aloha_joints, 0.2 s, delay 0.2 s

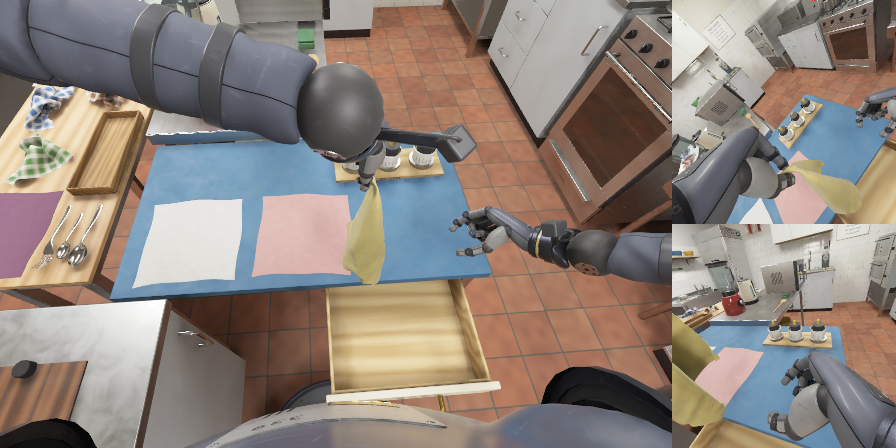R joints 84 80 -135 108 56 13 69, 420 -289 1031, 2 71 -70, 100 -3 0, 25, tips 15 19 124, 15 75 125, 6 44 74, -10 40 66, -22 40 59. L joints 107 11 -100 118 64 -75 93, 425 -78 1242, -1 0 -100, -94 35 1, 0, tips 15 -39 125, 17 -52 126, 6 -45 63, -10 -43 56, -22 -41 51. Torso joints 913. Base. Head -5 58. Camera 120 -6 1610, 53 -5 -85, -9 -100 0
[1.863, 0.201, -1.744, 2.056, 1.116, -1.312, 1.618, 0.00, 0.015, -0.039, 0.125, 0.017, -0.052, 0.126, 0.006, -0.045, 0.063, -0.010, -0.043, 0.056, -0.022, -0.041, 0.051, 1.465, 1.395, -2.361, 1.884, 0.976, 0.235, 1.199, 0.26, 0.015, 0.019, 0.124, 0.015, 0.075, 0.125, 0.006, 0.044, 0.074, -0.010, 0.040, 0.066, -0.022, 0.040, 0.059, 0.913, 0.000, 0.000, 0.000, -0.088, 1.011]

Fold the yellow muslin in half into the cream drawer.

[1.862, 0.201, -1.745, 2.055, 1.115, -1.311, 1.617, 0.00, 0.016, -0.051, 0.122, 0.018, -0.041, 0.122, 0.006, -0.045, 0.063, -0.010, -0.043, 0.056, -0.021, -0.041, 0.051, 1.215, 1.406, -2.197, 1.816, 1.032, 0.442, 1.254, 0.26, 0.015, 0.019, 0.124, 0.015, 0.076, 0.125, 0.006, 0.044, 0.074, -0.010, 0.040, 0.066, -0.022, 0.040, 0.059, 0.913, 0.000, 0.000, 0.000, -0.087, 1.010]
